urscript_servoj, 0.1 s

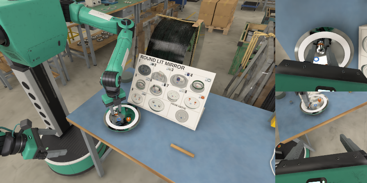R joints 26 83 -50 113 -60 36 -65, 491 -347 132, 33 68 -65, 90 -43 1, 110. L joints 78 9 -103 83 -100 75 -137, 565 -46 56, -1 1 -100, 54 84 0, 32. Torso joints 694. Base. Camera 949 -536 686, -35 69 -63, 90 44 -2
servoj([0.4482, 1.4461, -0.8793, 1.9715, -1.0544, 0.6206, -1.1293]) # right
rq_move(0) # right
servoj([1.3689, 0.1600, -1.7928, 1.4420, -1.7385, 1.3061, -2.3857]) # left
rq_move(181) # left
set_torso([0.694])
set_base([0.000, 0.000, 0.0000])

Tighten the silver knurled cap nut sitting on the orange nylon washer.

servoj([0.4479, 1.4465, -0.8793, 1.9716, -1.0537, 0.6203, -1.1301]) # right
servoj([1.3490, 0.1647, -1.7688, 1.4477, -1.7662, 1.3218, -1.8876]) # left
rq_move(167) # left
set_base([0.000, 0.000, 0.0001])
